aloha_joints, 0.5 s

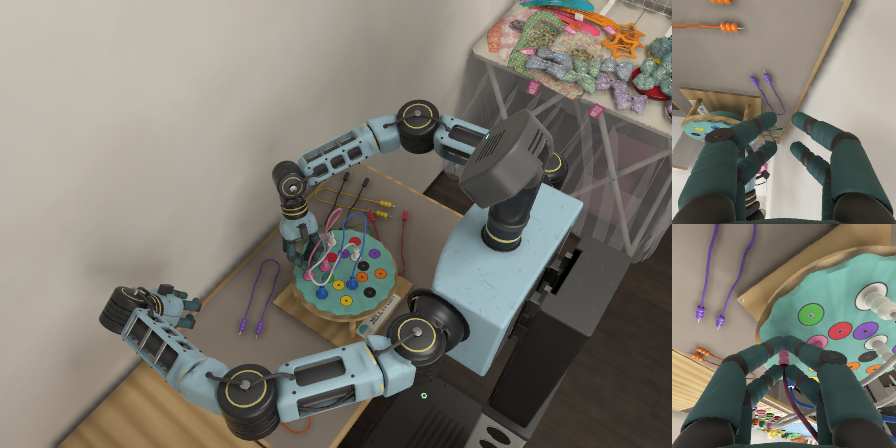R joints 91 3 -107 63 -61 76 -5, 456 57 155, -30 17 -94, -51 -86 1, 0, tips 19 -5 131, 19 6 133, -19 9 132, -19 -9 132. L joints 89 61 -96 67 -53 76 9, 555 339 222, 10 -57 -82, 98 18 -1, 14, tips 19 15 131, 19 -15 131, -19 -15 131, -19 15 131. Torso joints 753. Base. Camera -92 681 1360, 36 -49 -79, -80 -60 0
[1.557, 1.067, -1.675, 1.162, -0.921, 1.329, 0.161, 0.13, 0.019, 0.015, 0.131, 0.019, -0.015, 0.131, -0.019, -0.015, 0.131, -0.019, 0.015, 0.131, 1.581, 0.047, -1.866, 1.103, -1.064, 1.332, -0.090, 0.00, 0.019, -0.005, 0.131, 0.019, 0.006, 0.133, -0.019, 0.009, 0.132, -0.019, -0.009, 0.132, 0.753, 0.000, 0.000, 0.000]

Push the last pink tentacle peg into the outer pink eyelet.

[1.557, 1.069, -1.675, 1.166, -0.922, 1.328, 0.162, 0.13, 0.019, 0.015, 0.131, 0.019, -0.015, 0.131, -0.019, -0.015, 0.131, -0.019, 0.015, 0.131, 1.652, 0.056, -1.862, 1.104, -1.083, 1.371, -0.082, 0.12, 0.019, -0.015, 0.131, 0.019, 0.015, 0.131, -0.019, 0.016, 0.131, -0.019, -0.016, 0.131, 0.753, 0.000, 0.000, 0.000]
